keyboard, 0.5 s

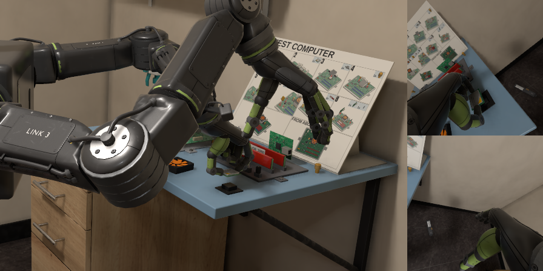R 148 260 925, 0 100 0, 99 0 13, 96, tips 15 -12 123, 21 106 124, 4 106 125, -13 107 122, -28 104 102. L 86 443 1206, 0 100 0, -83 0 -56, 18, tips 17 -23 106, 17 -69 107, 6 -45 65, -10 -41 58, -22 -41 52. Base. Camera 1253, 2 28 96, 100 -7 0

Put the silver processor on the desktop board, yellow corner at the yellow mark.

R> w1 L> a39 r25 w104 e25 x4
